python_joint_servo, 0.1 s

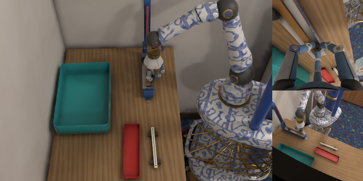R joints 30 21 48 109 -18 57 -114, 464 71 91, 0 0 -100, -77 63 0, 18, tips 0 -16 146, 12 8 147, -17 11 147. Torso joints 399. Camera 158 1132 1448, 21 -56 -80, -94 -33 -2
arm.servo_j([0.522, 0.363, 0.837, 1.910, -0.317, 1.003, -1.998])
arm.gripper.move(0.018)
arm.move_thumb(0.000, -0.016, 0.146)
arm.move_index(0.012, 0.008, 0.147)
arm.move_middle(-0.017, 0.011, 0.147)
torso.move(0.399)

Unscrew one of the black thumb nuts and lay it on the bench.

arm.servo_j([0.597, 0.406, 0.943, 1.903, -0.381, 1.022, -2.449])
arm.gripper.move(0.003)
arm.move_thumb(0.000, -0.005, 0.140)
arm.move_index(-0.005, -0.001, 0.136)
arm.move_middle(-0.003, -0.003, 0.138)
